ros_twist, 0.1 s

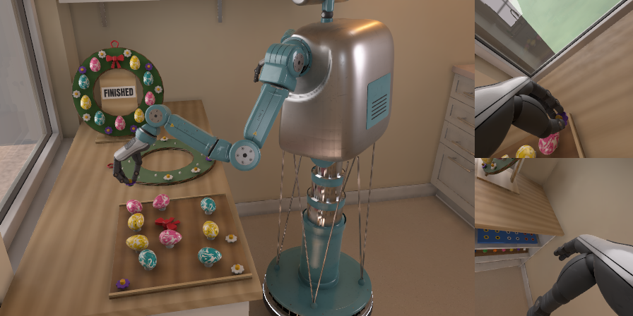R 442 -203 202, 0 0 -100, 100 0 0, 96, tips 15 -12 123, 21 106 124, 4 106 125. L 360 620 95, 0 1 -100, -45 -89 0, 9, tips 14 -35 124, 24 -60 126, 6 -59 124. Base. Camera -621 1267 719, 58 -69 -44, -77 -64 -1

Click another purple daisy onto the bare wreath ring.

right_twist: {linear: {x: 0.000, y: 0.000, z: 0.000}, angular: {x: 0.00, y: 0.00, z: 0.00}}
right_gripper: {position: 0.096}
right_thumb: {thumb_x: 0.000, thumb_y: 0.000, thumb_z: 0.000}
right_index: {index_x: 0.000, index_y: 0.000, index_z: 0.000}
right_middle: {middle_x: 0.000, middle_y: 0.000, middle_z: 0.000}
left_twist: {linear: {x: 0.221, y: -0.195, z: 0.001}, angular: {x: -0.07, y: -0.01, z: -0.53}}
left_gripper: {position: 0.000}
left_thumb: {thumb_x: 0.000, thumb_y: 0.000, thumb_z: 0.000}
left_index: {index_x: 0.000, index_y: 0.000, index_z: 0.000}
left_middle: {middle_x: 0.000, middle_y: 0.000, middle_z: 0.000}
cmd_vel: {linear: {x: 0.000, y: 0.000}, angular: {z: 0.00}}
